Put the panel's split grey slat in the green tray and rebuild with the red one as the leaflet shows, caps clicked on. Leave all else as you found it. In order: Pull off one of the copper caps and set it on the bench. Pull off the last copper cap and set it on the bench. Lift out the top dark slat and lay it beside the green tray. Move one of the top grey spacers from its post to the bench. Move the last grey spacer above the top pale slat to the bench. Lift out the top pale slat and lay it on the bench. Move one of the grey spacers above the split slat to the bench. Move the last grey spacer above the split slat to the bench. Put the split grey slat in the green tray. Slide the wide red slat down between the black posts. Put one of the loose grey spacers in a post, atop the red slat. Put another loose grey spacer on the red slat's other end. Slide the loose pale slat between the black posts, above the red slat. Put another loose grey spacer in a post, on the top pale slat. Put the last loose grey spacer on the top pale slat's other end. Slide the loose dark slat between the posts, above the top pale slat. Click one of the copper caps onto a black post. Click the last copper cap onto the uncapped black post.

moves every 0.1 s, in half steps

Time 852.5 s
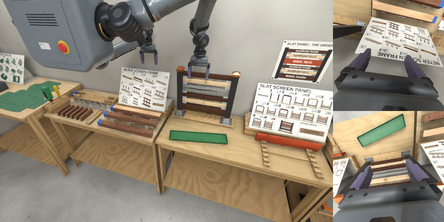C536 R542609492500600500406500535094e540490435 L464606554500600500406500535094e393579507

R500500500500500500472
R509492495500496500500 L491510497
R522480484498488500500 L476524491498498502500
R538464470498480500500 L459546484497494505500
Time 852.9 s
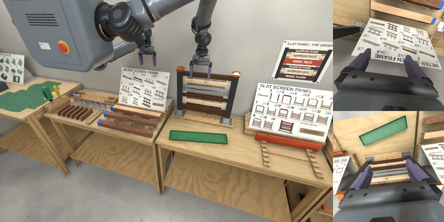C536 R545607490500600500405500530094e540489433 L461608553499600500406499534094e391581506

R556448457498472500500 L442564477495492507500
R567438449496466499500 L431576472493492507500
R571436447496466499500 L427578471493490507500
R571436449496466499500e477458471 L426574469493492507500
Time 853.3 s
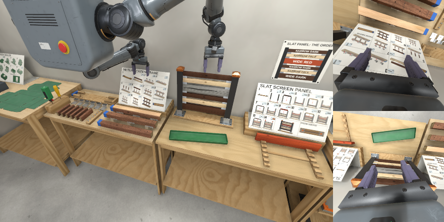C536 R559594480500600498400501507066e538483421 L447624547495600495404496528094e379591500

R571434449496464499500 L427572463493492507500
R571434449496464499500 L427568459493492509500
R571436449498466498500 L424566455493494509500
R571436449498466498500 L423562449493496509500
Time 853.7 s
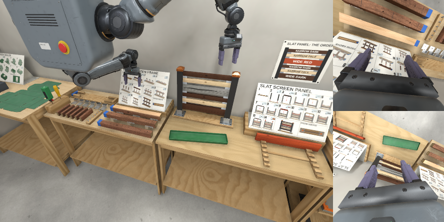C536 R577577467502600497403501476066e532475417 L428641536488599489403491522094e365600492

R569436449498464498500 L423558445493496509500
R569434449500466500500 L422554443493496509500
R569434449500466500500 L424550439491496509500
R571436451500466500500 L425544435491496507500
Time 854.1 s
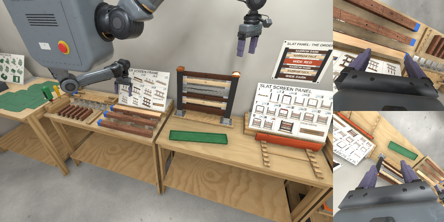C536 R590564457503600497411501454066e528468417 L413652525483597484403486520094e350604482

R571436451500466500500 L423540433493498507500
R567436451500466502500 L422536429491500509500
R567438451503468504500 L424532427491500509500
R558448459503474504500 L426526424491500509500
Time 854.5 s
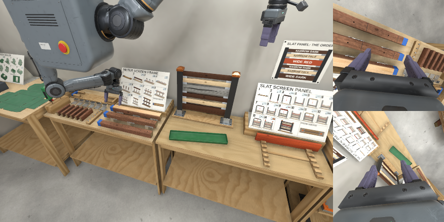C536 R606550446501600499426501433066e527467424 L396660509477595478404482520094e335605471

R542460469501480504500 L423520421491500509500
R524478482500488502500 L423514421491500507500
L425510420489500508500e435480457
L425504418489502508500e435476461
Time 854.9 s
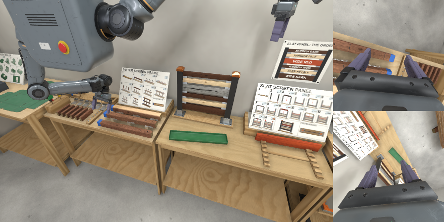C536 R612544441500600500433500426066e529470429 L377663488471591470405477522094e320602460

L427500418489502508500e437472459
R500500500 L428494414487502508500
L430488414487502508500
L430482416487502506500
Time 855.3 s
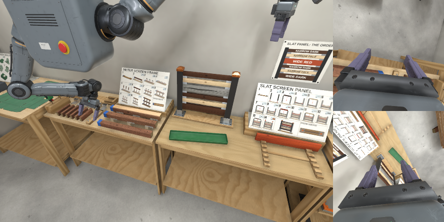C536 R612544441500600500433500426066e529470429 L361661469466586463407474526094e306594450

L430478416487504506500
L432472415487504506500
L435466417485502506500
L435460419485502506500
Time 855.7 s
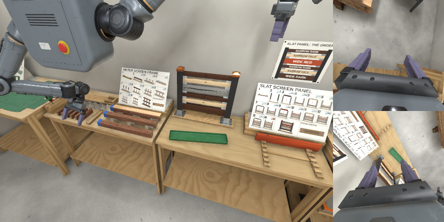C536 R612544441500600500433500426066e529470429 L346654450462580454409474531094e293583442

L437454421485504506500
L440448422483504507500e450442489
L442444424483504507500
L444438426483504505500
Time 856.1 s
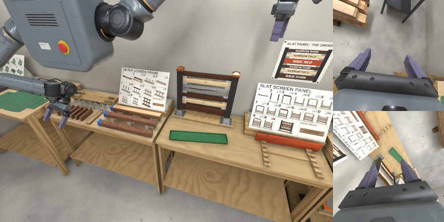C536 R612544442500600500433500426066e529470429 L334644435457573447411474536094e282569439

L444434428481502505500
L447430431481502505500e458446527
L450428435481504505500e458458557
L458438448483504505500e468468554
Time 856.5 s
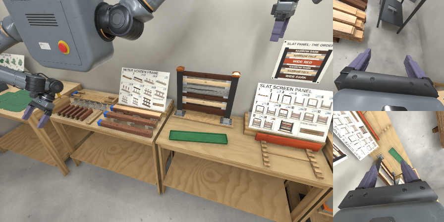C536 R612544442500600500433500426066e529470429 L323628419454564438412477542094e272556444

L469454458486502504500e481480537
L482474476e489490524
L493490493
hold
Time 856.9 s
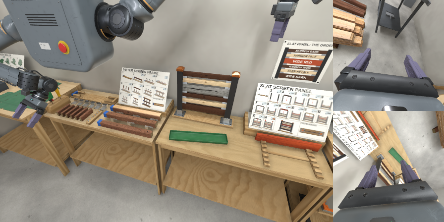C536 R612544442500600500433500426066e529470429 L318622413452559435413478544094e269553450

hold
hold
B498499505
B494496517
L500500498498500500500 B490493533
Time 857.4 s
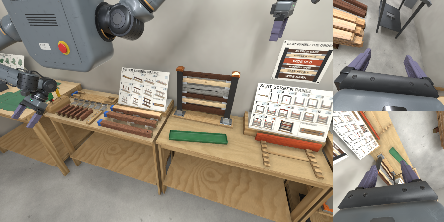C536 R612544445500600500435500424066e529470430 L319622411454559434412478542094e269553446

B485489548
B481486559
B479485565
B479485566
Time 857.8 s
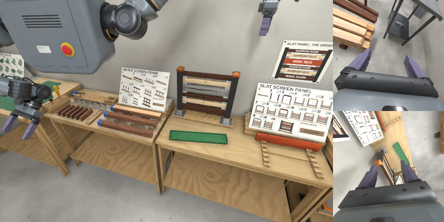C536 R610544472500600500449500414066e532470444 L327622387466559427406478527094e272553413

B481486563
B483488555
B487490543
L500500500 B491493528
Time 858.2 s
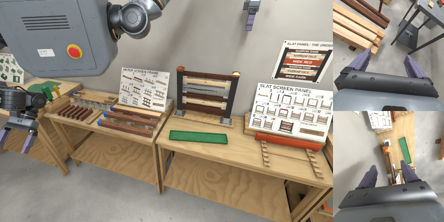C536 R604544499500600499464499407066e531470457 L340622366479559422403478510094e281553383

B496497512
hold
hold
hold
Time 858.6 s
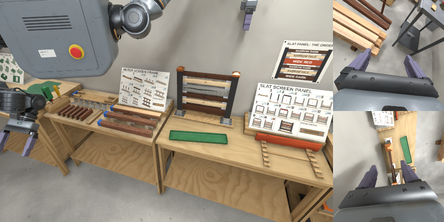C536 R603544502500600500466500406066e531470459 L342622364480559421403478508094e283553379

hold
hold
hold
R500504500 L500504500
R500514500e500514500 L500514500e500514500
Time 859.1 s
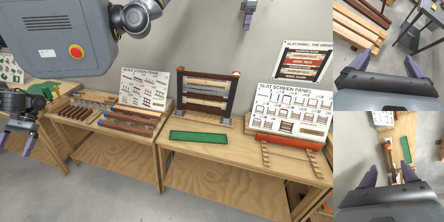C536 R603545502500600500466500406066e531470458 L342623364480559421403478508094e283554379

R500524500e500526500 L500524500e498526502
R500532500e498534500 L500532500e498534502
R500540500e500538500 L500540500e502538498
R500550500e504544497 L500550500e505544495
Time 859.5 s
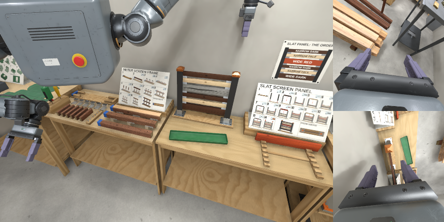C536 R603552502500600500466500406066e531477458 L342630364480559421403478508094e283561379

R500548500e502542500 L500548500e504544497
R500544500e500542500 L500544500e502542500
R500540500e500540500 L500540500e500540500
R500536500e500538500 L500536500e498538500
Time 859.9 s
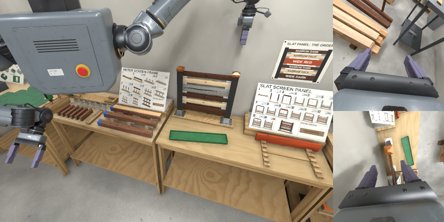C536 R603563502500600500466500406066e532487458 L342641364480559421403478508094e284571378

R500538500e500538500 L500538500e500538500
R500538500e500538500 L500538500e500538500
R500540500e500540500 L500540500e500540500
R500540500e500540500 L500542500e500542500
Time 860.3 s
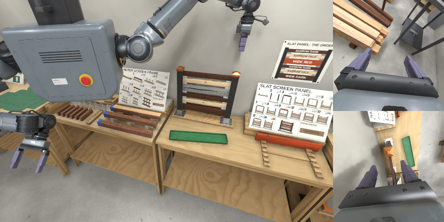C536 R603572502500600500466500406066e532495458 L342650364480559421403478508094e284579378

R500538500e500540500 L500540500e500540500
R500538500e500540500 L500538500e500538500
R500542500e500540500 L500540500e500540500
R500542500e500540500 L500540500e500540500
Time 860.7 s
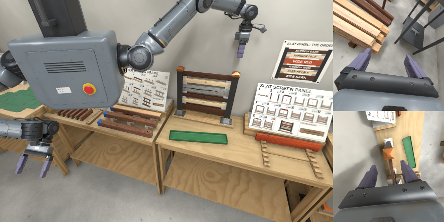C536 R603581502500600500466500406066e532504458 L342659364480559421403478508094e284588378

R500538500e500540500 L500538500e500538500
R500536500e500538500 L500536500e498538500
R500538500e500538500 L500536500e498538502
R500538500e500538500 L500540500e500540500
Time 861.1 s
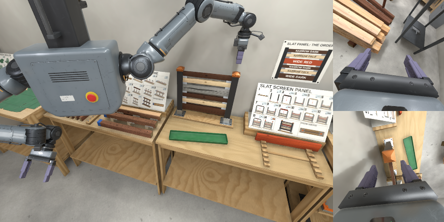C536 R603590502500600500466500406066e532513458 L342667364480559421403478508094e283597378

R500538500e500538500 L500538500e500538500
R500536500e500538500 L500536500e500538500
R500532500e498536500 L500532500e496536503
R500524500e496532503 L500524500e493530505
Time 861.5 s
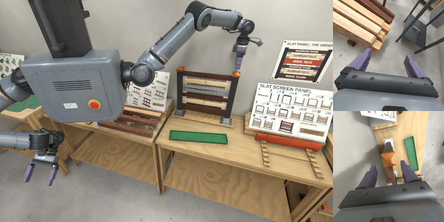C536 R603597502500600500466500406066e532522458 L342675364480559421403478508094e283605379

R500512500e496518503 L500512500e494516503
hold
hold
hold
